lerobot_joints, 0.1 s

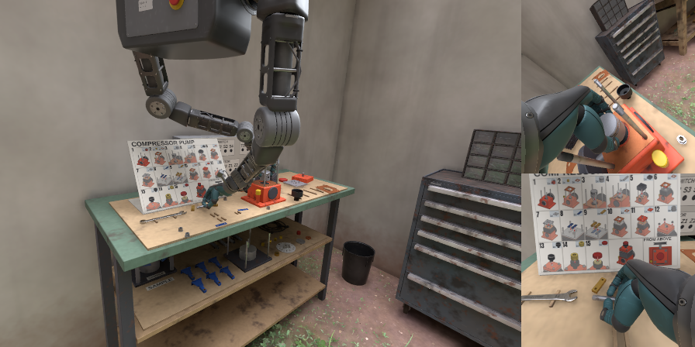R joints 0 4 -51 62 65 -36 -38, 204 125 29, -47 33 -82, 57 82 0, 0, tips 18 35 106, 19 56 107, 6 44 70, -10 40 61. L joints 24 19 -63 82 7 -45 38, 488 7 140, 3 -1 -100, -89 45 -3, 40, tips 15 -19 124, 24 -74 125, 6 -74 125, -10 -43 56. Torso joints 699. Base. Camera -525 -546 425, 84 48 -24, 51 -86 6
{"right_j1.pos": 0.1, "right_j2.pos": 4.2, "right_j3.pos": -51.3, "right_j4.pos": 62.3, "right_j5.pos": 64.7, "right_j6.pos": -35.5, "right_j7.pos": -38.3, "right_grip.pos": 0, "right_thumb_x.pos": 17.6, "right_thumb_y.pos": 35.0, "right_thumb_z.pos": 105.7, "right_index_x.pos": 18.7, "right_index_y.pos": 55.7, "right_index_z.pos": 107.4, "right_middle_x.pos": 6.1, "right_middle_y.pos": 43.6, "right_middle_z.pos": 69.9, "right_ring_x.pos": -10.2, "right_ring_y.pos": 40.2, "right_ring_z.pos": 61.3, "left_j1.pos": 23.8, "left_j2.pos": 19.3, "left_j3.pos": -62.5, "left_j4.pos": 81.9, "left_j5.pos": 7.2, "left_j6.pos": -45.3, "left_j7.pos": 37.8, "left_grip.pos": 42, "left_thumb_x.pos": 15.2, "left_thumb_y.pos": -19.2, "left_thumb_z.pos": 124.1, "left_index_x.pos": 24.0, "left_index_y.pos": -73.8, "left_index_z.pos": 125.3, "left_middle_x.pos": 5.8, "left_middle_y.pos": -74.3, "left_middle_z.pos": 124.9, "left_ring_x.pos": -10.3, "left_ring_y.pos": -43.3, "left_ring_z.pos": 55.9, "t1.pos": 699.3, "forward.pos": 0.0, "left.pos": 0.0, "turn_left.pos": 0.0}

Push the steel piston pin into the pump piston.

{"right_j1.pos": -1.1, "right_j2.pos": 6.6, "right_j3.pos": -51.8, "right_j4.pos": 69.3, "right_j5.pos": 60.1, "right_j6.pos": -37.5, "right_j7.pos": -31.5, "right_grip.pos": 0, "right_thumb_x.pos": 17.7, "right_thumb_y.pos": 36.0, "right_thumb_z.pos": 105.4, "right_index_x.pos": 18.7, "right_index_y.pos": 53.9, "right_index_z.pos": 107.0, "right_middle_x.pos": 6.1, "right_middle_y.pos": 43.6, "right_middle_z.pos": 66.9, "right_ring_x.pos": -10.2, "right_ring_y.pos": 41.2, "right_ring_z.pos": 59.3, "left_j1.pos": 23.8, "left_j2.pos": 19.3, "left_j3.pos": -62.5, "left_j4.pos": 81.9, "left_j5.pos": 7.2, "left_j6.pos": -45.3, "left_j7.pos": 37.7, "left_grip.pos": 26, "left_thumb_x.pos": 16.3, "left_thumb_y.pos": -39.3, "left_thumb_z.pos": 120.2, "left_index_x.pos": 22.7, "left_index_y.pos": -63.8, "left_index_z.pos": 123.4, "left_middle_x.pos": 5.8, "left_middle_y.pos": -64.6, "left_middle_z.pos": 122.2, "left_ring_x.pos": -10.3, "left_ring_y.pos": -43.3, "left_ring_z.pos": 56.0, "t1.pos": 699.4, "forward.pos": 0.1, "left.pos": -0.1, "turn_left.pos": 0.0}
